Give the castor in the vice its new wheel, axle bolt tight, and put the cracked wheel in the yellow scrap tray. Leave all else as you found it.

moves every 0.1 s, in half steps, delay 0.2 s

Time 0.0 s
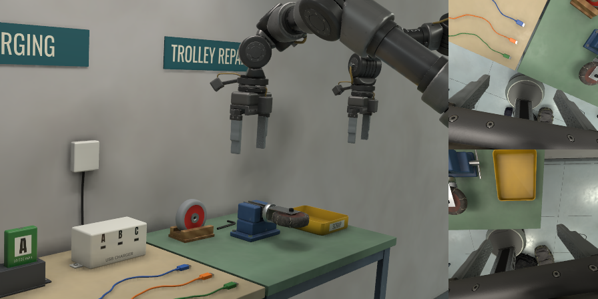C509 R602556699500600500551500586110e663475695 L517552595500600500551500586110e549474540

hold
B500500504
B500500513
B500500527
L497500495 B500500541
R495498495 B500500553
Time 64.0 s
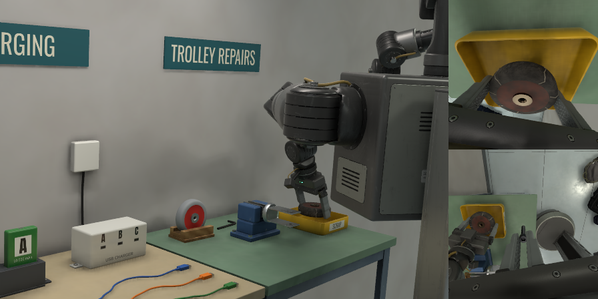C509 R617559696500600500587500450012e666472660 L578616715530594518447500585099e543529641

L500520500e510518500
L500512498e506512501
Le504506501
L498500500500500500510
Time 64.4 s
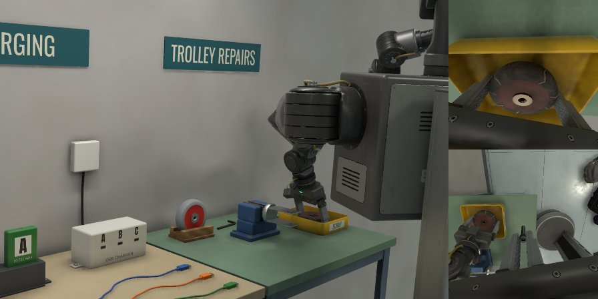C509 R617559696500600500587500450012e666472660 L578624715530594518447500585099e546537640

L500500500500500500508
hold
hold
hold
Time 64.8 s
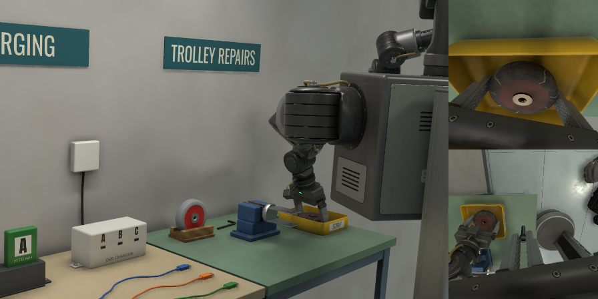C509 R617559696500600500587500450012e666472660 L577624715529594518447500585107e547538640

hold
L500488498
L500474498
L498452500
L494436497500502502500
L482424489505508509500
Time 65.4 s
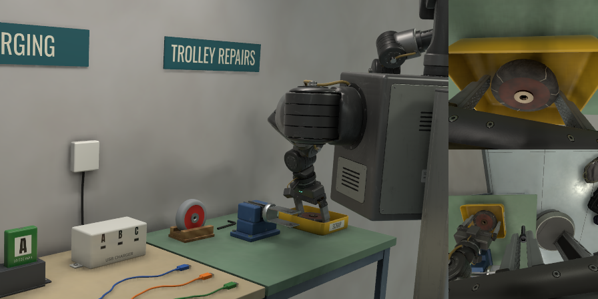C509 R617559696500600500587500450012e666472660 L578623715529594518447500585107e546536640

L469422477512516516500
L449420463518524525500e419384487
L435422453521532532500e423380477
L424426445522536538500
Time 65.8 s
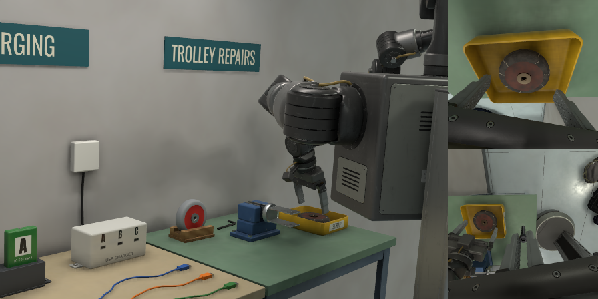C509 R617559696500600500587500450012e666472660 L575609713525595520451495587107e537523641

L421436439522538540500
L417456436520538542500e441426466
L410474431517538545500e436454467
L404490428513536547500e431484473
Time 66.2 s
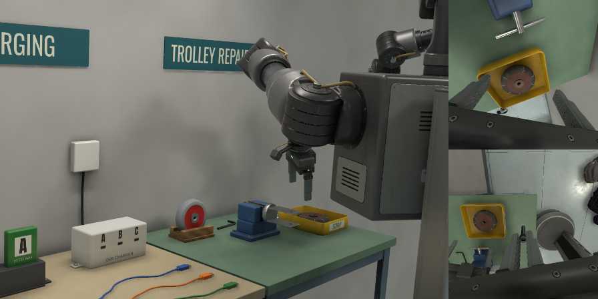C509 R617559696500600500587500450012e666472660 L561595703509595531475472593107e524501635

L402496427511536546500e435490473
L403500425508536548500e447488475
L401500423508534550500e453492476
L403498423506532552500e455504480
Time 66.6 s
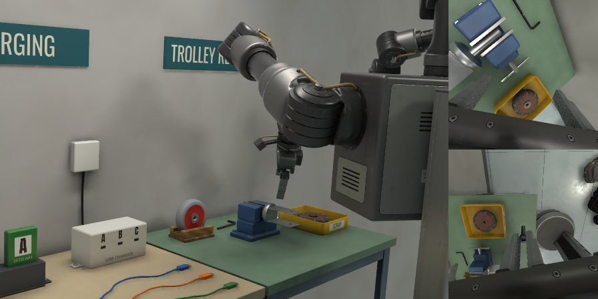C509 R617559696500600500587500450012e666472660 L544591690490591541508460591107e511494629

L403496425504532551500e458512483
L402500427500530553500
L402508427497528554500e502496500
L404516428495526556500e526506516
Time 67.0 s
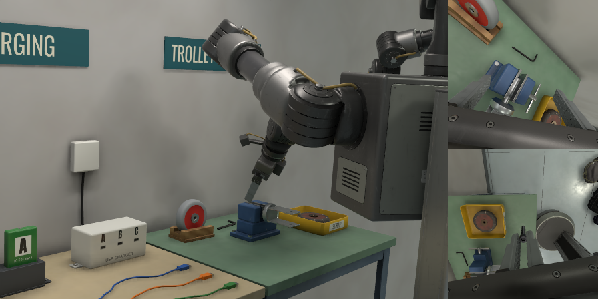C509 R617559696500600500587500450012e666472660 L525591676472582550541463584107e501494625

L406524428495524556500e538520528
L414530444494520548500e541534533
L423536463494516539500e522552528
L435540491496510526500e486558510
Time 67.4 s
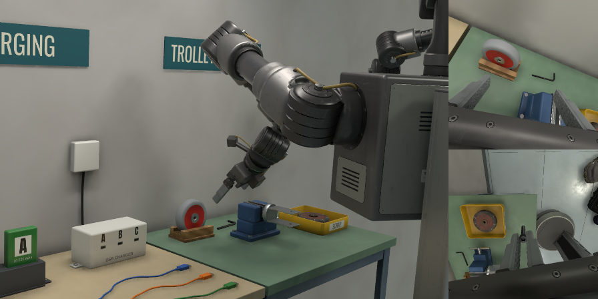C509 R617559696500600500587500450012e666471660 L507593662454570555565484574107e503495626

L447544514498504514500e462554496
L462534524e458534487
L476522520
L490512511
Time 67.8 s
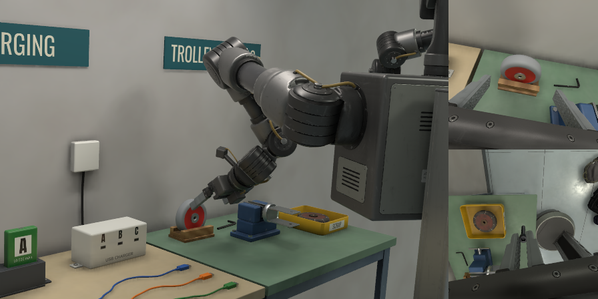C509 R617560696500600500587500450012e666472660 L495599658447562557573499569107e502505629

hold
hold
hold
hold
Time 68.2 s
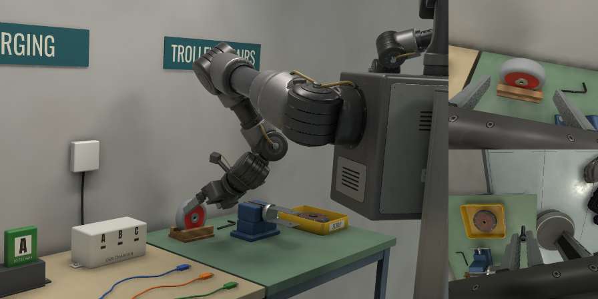C509 R617559696500600500587500450012e666471660 L491603661446562557572500569107e498508627

L495504503
L491512509
L481524519e466526484
L473532526e446542473
L467534531500498500500e438550468
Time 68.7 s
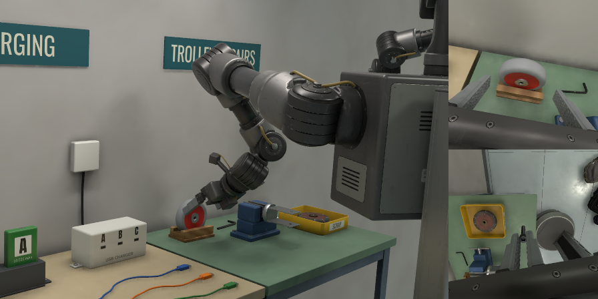C509 R617559696500600500587500450012e666471660 L490604662446562557572500569107e497508627

L469532529e445546467
L476526524e458538473
L481522519e465532476
L488514514e475524482
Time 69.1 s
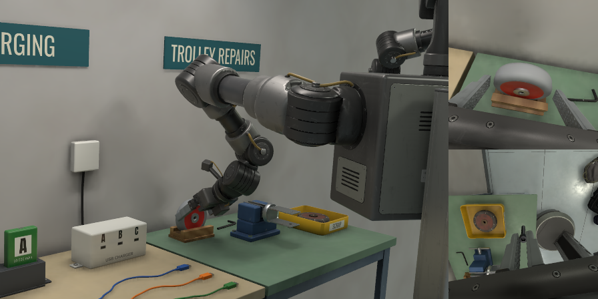C509 R616559696500600500587500450012e666471660 L485611667445562556572500570107e487516621

L491510509e480518487
L495504505e487510490
hold
hold
